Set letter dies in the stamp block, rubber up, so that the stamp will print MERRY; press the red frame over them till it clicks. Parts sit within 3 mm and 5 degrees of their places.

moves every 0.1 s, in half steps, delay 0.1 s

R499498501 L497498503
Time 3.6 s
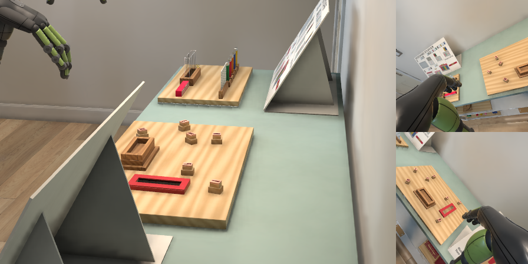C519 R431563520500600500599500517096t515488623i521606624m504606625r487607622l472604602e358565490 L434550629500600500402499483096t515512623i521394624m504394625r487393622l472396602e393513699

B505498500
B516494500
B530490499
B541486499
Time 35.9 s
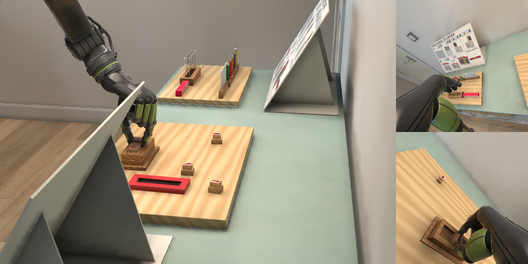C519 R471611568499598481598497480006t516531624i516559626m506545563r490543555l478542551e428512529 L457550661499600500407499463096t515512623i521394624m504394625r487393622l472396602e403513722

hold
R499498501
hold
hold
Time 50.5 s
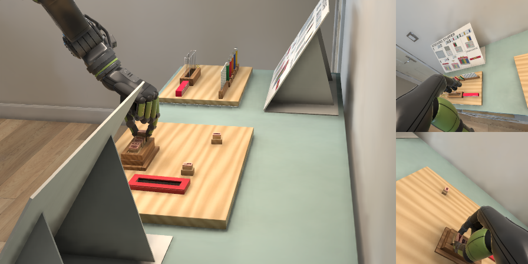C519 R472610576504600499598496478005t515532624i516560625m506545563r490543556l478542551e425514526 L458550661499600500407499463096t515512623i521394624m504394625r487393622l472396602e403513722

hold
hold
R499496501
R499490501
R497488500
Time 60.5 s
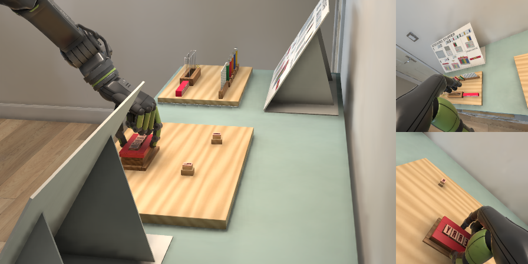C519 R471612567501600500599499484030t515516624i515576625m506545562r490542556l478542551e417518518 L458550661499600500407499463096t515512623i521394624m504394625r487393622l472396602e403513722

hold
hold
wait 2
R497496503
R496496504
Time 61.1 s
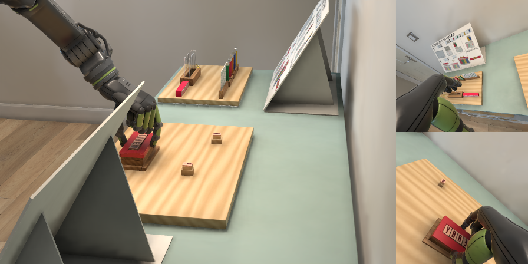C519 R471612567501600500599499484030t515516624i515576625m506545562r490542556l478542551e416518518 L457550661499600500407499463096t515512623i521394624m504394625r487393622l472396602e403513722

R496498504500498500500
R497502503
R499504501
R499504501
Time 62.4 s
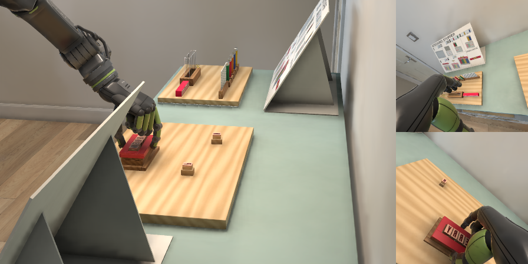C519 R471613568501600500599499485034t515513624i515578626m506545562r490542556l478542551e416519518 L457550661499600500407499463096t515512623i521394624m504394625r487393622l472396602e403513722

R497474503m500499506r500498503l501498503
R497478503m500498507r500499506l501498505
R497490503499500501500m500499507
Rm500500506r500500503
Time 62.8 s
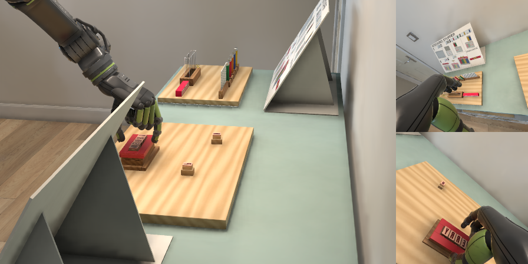C519 R471610568501600500599499485035t515512624i515581626m506543568r490540560l479540554e415515519 L457550661499600500407499463096t515512623i521394624m504394625r487393622l472396602e403513722

Rr500500502l500500502
Rr500500502
Rr500500502l500500502
R497498500501500499500t500512500i500488500m500500501r500500503l500500502
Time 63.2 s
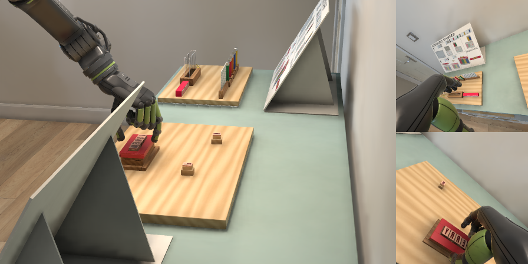C519 R471610568500600500599500485035t515512624i515581626m506543574r490540564l479539557e415515519 L458550661499600500407499463096t515512623i521394624m504394625r487393622l472396602e403513722

hold
Rt500511500i500488500
Rt500503500
Rt500503500
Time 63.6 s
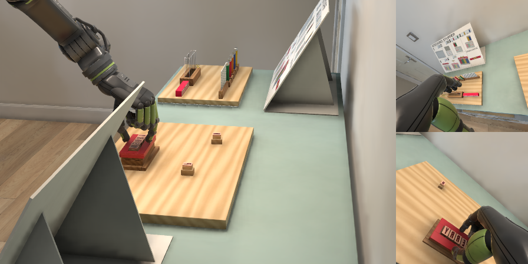C519 R470610568501600500599499485017t515524624i515568626m506543574r490540566l478539559e415515519 L457550661499600500407499463096t515512623i521394624m504394625r487393622l472396602e403513722

Rt500499500i500498500
Rt501506499i501493498m500500499r500500499
Rt500502500i500500499m500501500r499500500
R499500501t500502500i500502500
R499502501m500500501
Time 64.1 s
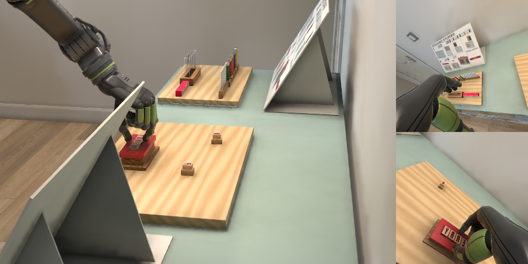C519 R470610568501600500599499485012t515527624i515564625m506544574r490540566l478539559e415515519 L457550661499600500407499463096t515512623i521394624m504394625r487393622l472396602e403513722

R499508501
R496514501
R494522500
R494528500499502501500
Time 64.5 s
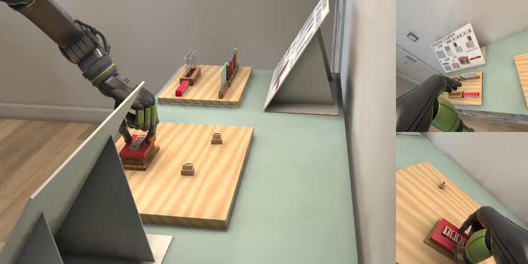C519 R470611568502600501599498485013t514527624i515567625m506544575r490540566l478539559e415517518 L457550661500600499407500463096t515512623i521394624m504394625r487393622l472396602e403513722

R494530500i500499500
Rt501502500i500496499m500500499
Rt502508499i501490498m500500497r500500498l501500498
Rt503514497i503484496r501500497
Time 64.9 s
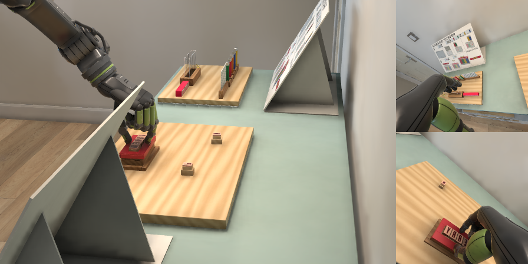C519 R470611569502600500599498484013t513528623i515568625m507544574r490540566l478539559e416518518 L457550661500600499407500463096t515512623i521394624m504394625r487393622l472396602e404513722

Rt504520494i504479493m500500497l501500497
R499516496t503515496i502487495l501500499
R500494497t502501500i500501500m500500501r500500501l500500501e495482507
R497470500t501480503i499519502m500500502r500500502e486460515
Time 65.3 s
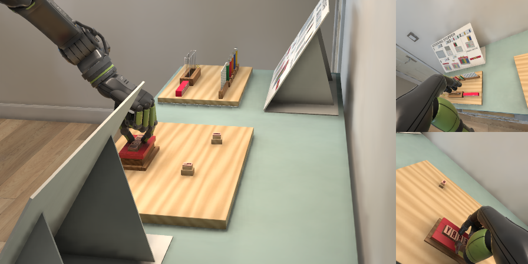C519 R470611568501600500599499484003t515534622i516561623m507544571r491540563l479539557e416518518 L457550661500600500407499463096t515512623i521394624m504394625r487393622l472396602e403513722

R497454503t500474502i499525502l500500502e478452517
R496440504m500500502r500500502l500500502e469442522
R496426504499498499500e456430532
R499418501e445436528
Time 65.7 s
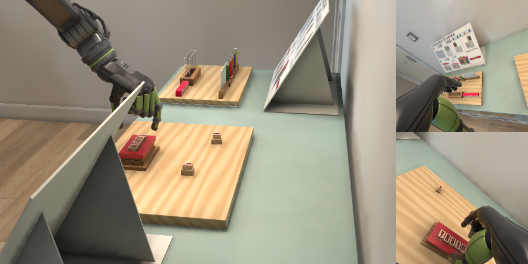C519 R470601568501600500599499484039t515510624i515585625m507544574r491540566l479539559e412508522 L458550661499600500407499463096t515512623i521394624m504394625r487393622l472396602e403513722

R499424501e443464511
R497438500e454490493
R499452499e465506485
R500468500e479510486
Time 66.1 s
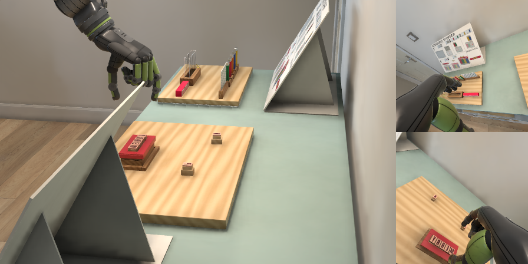C519 R470587568501600500599499485042t515508624i515586625m507544574r491540566l479539560e400499525 L457550661499600499407499463096t515512623i521394624m504394625r487393622l472396602e403513722

Re492506494
hold
R497498503
hold
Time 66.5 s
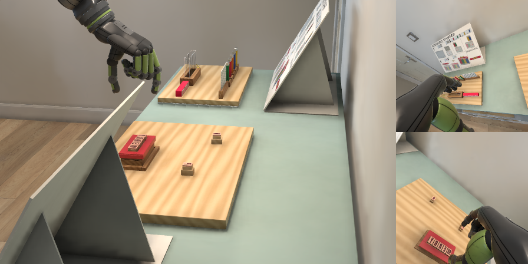C519 R470584568501600500599499485042t515508624i515586625m507544574r491540566l479539560e398500523 L457550661499600500407499463096t515512623i521394624m504394625r487393622l472396602e403513722

hold
hold
hold
hold
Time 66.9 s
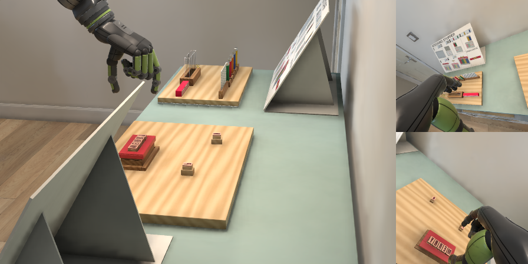C519 R470584568501600500599499485042t515508624i515586625m507544574r491540566l479539560e398500523 L457550661499600500407499463096t515512623i521394624m504394625r487393622l472396602e403513722

hold
hold
hold
hold
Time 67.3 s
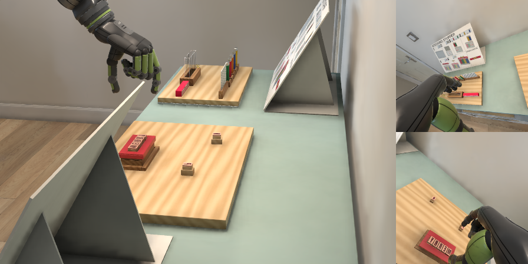C519 R470584568501600500599499485042t515508624i515586625m507544574r491540566l479539560e398500523 L457550661499600500407499463096t515512623i521394624m504394625r487393622l472396602e403513722

done
